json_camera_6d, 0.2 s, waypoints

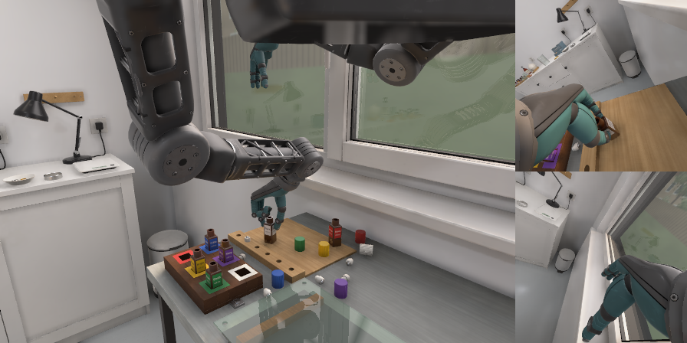R 6 -265 1001, 3 96 26, -27 -24 93, 96, tips 15 -12 123, 21 106 124, 4 106 125, -13 107 122. L 32 139 888, 3 96 27, 84 12 -53, 13, tips 15 -26 124, 15 -65 126, 7 -43 74, -10 -40 66. Camera 432, -3 -96 -27
{"right": {"position": [0.006, -0.265, 1.001], "rotation": [-0.962, 0.103, -0.254, -0.272, -0.244, 0.931], "gripper": 0.096, "thumb": [0.015, -0.012, 0.123], "index": [0.021, 0.106, 0.124], "middle": [0.004, 0.106, 0.125], "ring": [-0.013, 0.107, 0.122]}, "left": {"position": [0.032, 0.139, 0.888], "rotation": [0.545, -0.240, 0.804, 0.838, 0.121, -0.532], "gripper": 0.013, "thumb": [0.015, -0.026, 0.124], "index": [0.015, -0.065, 0.126], "middle": [0.007, -0.043, 0.074], "ring": [-0.010, -0.040, 0.066]}}

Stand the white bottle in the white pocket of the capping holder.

{"right": {"position": [0.006, -0.265, 1.001], "rotation": [-0.962, 0.103, -0.252, -0.270, -0.244, 0.931], "gripper": 0.096, "thumb": [0.015, -0.012, 0.123], "index": [0.021, 0.106, 0.124], "middle": [0.004, 0.106, 0.125], "ring": [-0.013, 0.107, 0.122]}, "left": {"position": [0.029, 0.122, 0.876], "rotation": [0.567, -0.237, 0.789, 0.823, 0.128, -0.553], "gripper": 0.000, "thumb": [0.016, -0.038, 0.121], "index": [0.017, -0.052, 0.122], "middle": [0.007, -0.043, 0.071], "ring": [-0.010, -0.040, 0.063]}}
